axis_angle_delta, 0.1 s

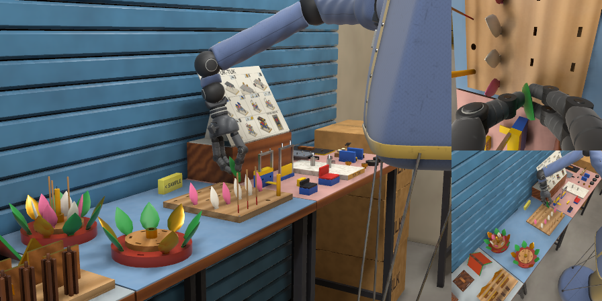R 562 -580 73, -29 14 -95, 86 -39 -32, 1, tips 0 -13 176, 15 10 178, -15 11 177. Base. Camera 275 1370 503, 16 -97 -19, -99 -16 -1

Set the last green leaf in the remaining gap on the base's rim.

position: 0.7 4.3 2.6; rotation: 0.12 -0.16 0.98 7.0; gripper: 0.0; thumb: 0.0 1.3 -0.6; index: 0.0 -0.9 -0.4; middle: 0.0 -0.9 -0.4
base: 0.0 0.0 0.0
